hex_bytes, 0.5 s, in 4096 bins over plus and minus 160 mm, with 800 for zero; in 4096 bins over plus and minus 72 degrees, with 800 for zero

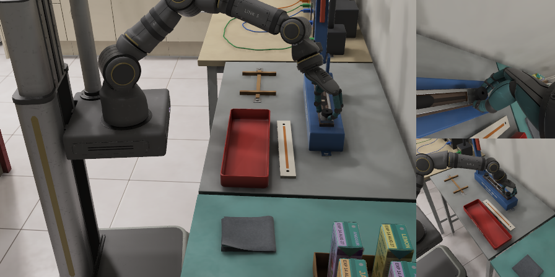R 271 641 1150, -1 100 2, 63 2 -77, 31, tips 13 18 105, 17 61 105, 3 61 105. Base. Camera 729, -2 52 85, 100 4 0

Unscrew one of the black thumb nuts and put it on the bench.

8027FC800804805811BD280180F80080D7EA805800789802800800800
